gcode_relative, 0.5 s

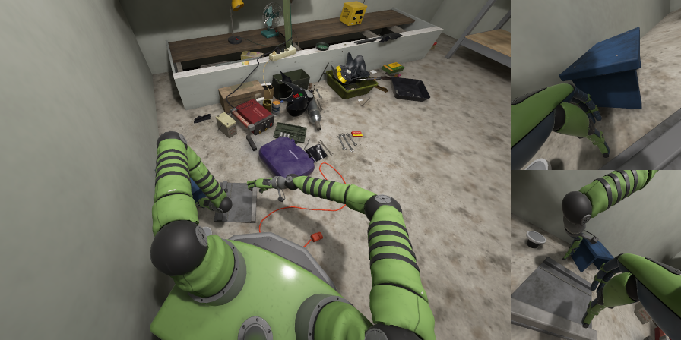R 517 245 173, 9 35 -93, -25 91 32, 45, tips 15 11 146, 23 71 143, 6 71 144. L 347 479 64, 11 17 -98, 22 -97 -14, 44, tips 15 -12 146, 23 -70 144, 6 -71 144. Camera 38 32 1129, 52 24 -82, 42 -91 0

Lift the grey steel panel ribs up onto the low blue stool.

T1 G91 G1 X-6.9 Y5.4 Z-86.7 A0.2 B-0.8 C3.4 S45.5
T2 G91 G1 X72.1 Y-19.1 Z-5.2 A-4.8 B4.8 C7.6 S44.4
